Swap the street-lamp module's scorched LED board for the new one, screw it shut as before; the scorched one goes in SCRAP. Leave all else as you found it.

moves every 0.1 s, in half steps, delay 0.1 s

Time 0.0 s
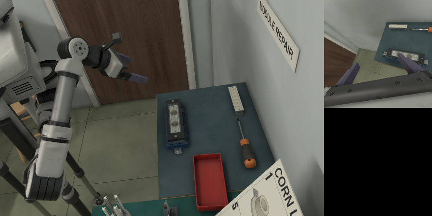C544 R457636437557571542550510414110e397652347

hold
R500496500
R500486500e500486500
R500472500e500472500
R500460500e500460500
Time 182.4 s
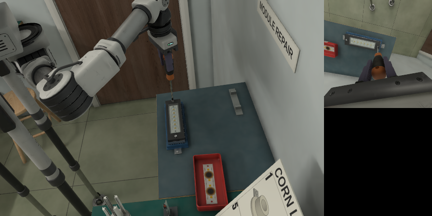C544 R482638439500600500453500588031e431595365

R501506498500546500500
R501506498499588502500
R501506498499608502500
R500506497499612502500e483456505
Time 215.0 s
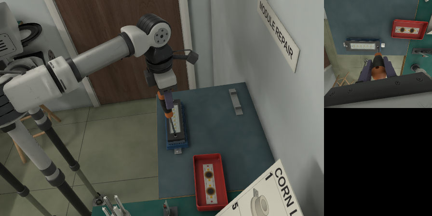C544 R482638397500600500518499402031e402585354

R500504503502612501500e503504500
R502504504500612500500e502498501
R502504504500612500500e506504499
R503504502500604500500
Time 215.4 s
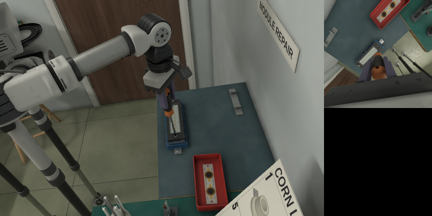C544 R482638398500600499433500426031e403585354

R502504501502566501500
hold
hold
hold
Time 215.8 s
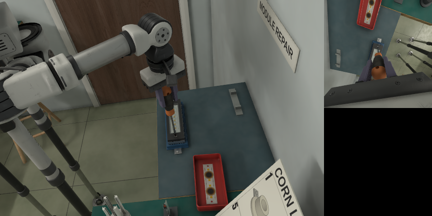C544 R483638398500600499414500448031e403583355

R502504501500544500500e506526492
R502504501500588500500
R503504500502606501500e503506500
R503504500502600501500e502510497
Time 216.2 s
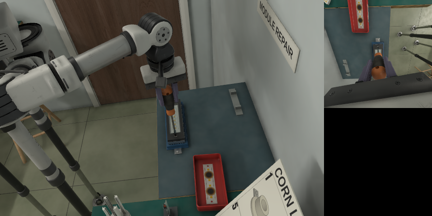C544 R483638398500600500400500496031e403585355

R502504501500564500500
R502504501500526500500
hold
hold
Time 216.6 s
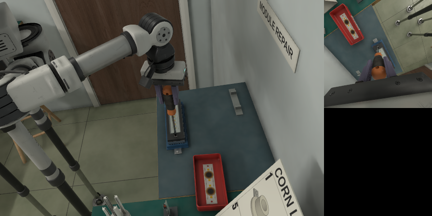C544 R483638398500600499403500524031e404585355

R500494500
R500484500502492501500
R500484500502456501500
R497492500501416498500
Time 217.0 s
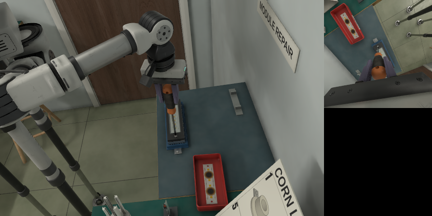C544 R483636398499600500401499511031e404585354

R497500500501396498500
R497500500500392500500
R499500502500392500500
R498500499500392500500
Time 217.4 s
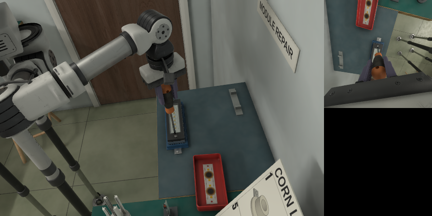C544 R483636398500600500422500438031e405592353

R498500499500392500500e498510496
R498500499501392498500
R497500498501392498500e497508498
R500500497500392500500e494490501
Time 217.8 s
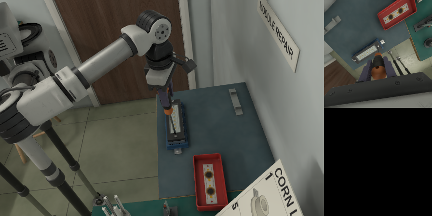C544 R482636398500600500490500401031e405595352

R500500497500394500500
R500500497500392500500e498500499
R502500497500392500500e497496500
R502498497500392500500
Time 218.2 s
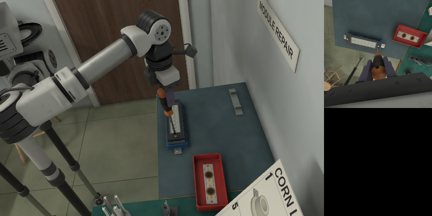C544 R482636397500600500564500423031e405594352

R501498498501392498500e503506500
R501500498500398500500e497494500
R501500498500436500500
R500500500
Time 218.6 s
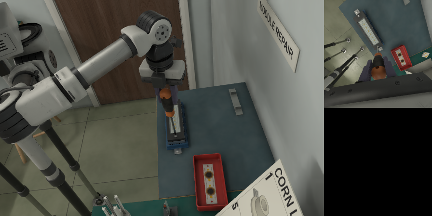C544 R483636397500600500597500477031e405594352

R500500500500496500500
hold
hold
R500510500
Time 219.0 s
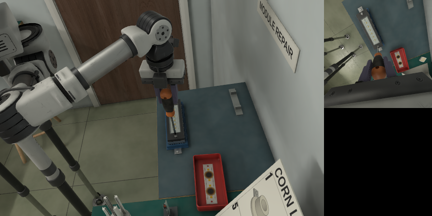C544 R483636397500600500598500481031e405594352

R500518500500506500500
R499514502500534500500
R499504502500564500500
R499504502500580500500
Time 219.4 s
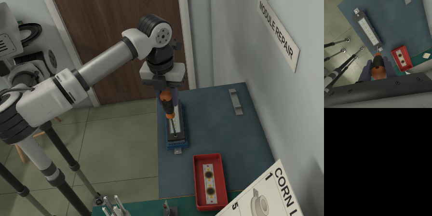C544 R482638397500600499591499459031e404594352

R499504502502578501500
R499504502502550501500
hold
R500504500500506500500
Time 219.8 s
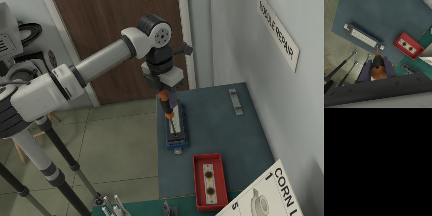C544 R482638397500600500571499429031e403591353

hold
hold
R500504500502496501505
R502498501502492501500
